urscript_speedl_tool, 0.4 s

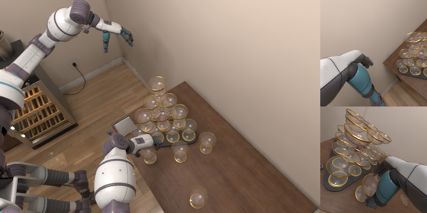R -176 1002 440, 2 100 0, 88 -2 47, 79, tips 22 8 153, 30 107 155, 5 106 155. L -306 717 926, 0 100 0, -96 0 -29, 119, tips 21 13 152, 30 -130 154, 6 -130 154. Camera 1123, -9 81 58, 99 11 0

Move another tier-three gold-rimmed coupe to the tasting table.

speedl(in_tool([0.003, 0.003, 0.042, 0.03, 0.00, 0.00]), a=5) # right
rq_move(118) # right
set_thumb([0.000, 0.000, 0.000]) # right
set_index([0.000, 0.000, 0.000]) # right
set_middle([0.000, 0.000, 0.000]) # right
speedl(in_tool([0.000, 0.000, 0.000, 0.00, 0.00, 0.00]), a=5) # left
rq_move(0) # left
set_thumb([0.000, 0.000, 0.000]) # left
set_index([0.000, 0.000, 0.000]) # left
set_middle([0.000, 0.000, 0.000]) # left
